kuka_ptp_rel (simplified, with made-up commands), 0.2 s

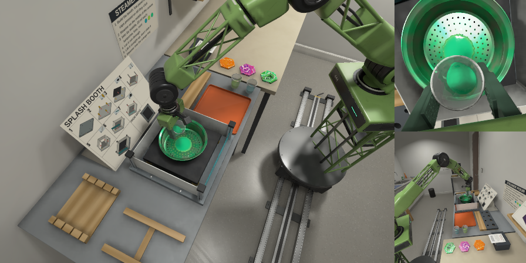R joints -12 53 80 6 54 37, 957 218 176, -12 7 -99, 48 88 0, 53. Torso joints 728. Base. Camera 916 703 938, -4 -53 -84, -100 5 2

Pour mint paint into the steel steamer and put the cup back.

PTP_REL {A1 0.94, A2 1.65, A3 -3.73, A4 4.19, A5 8.20, A6 -2.78}
GRIP(43.5)
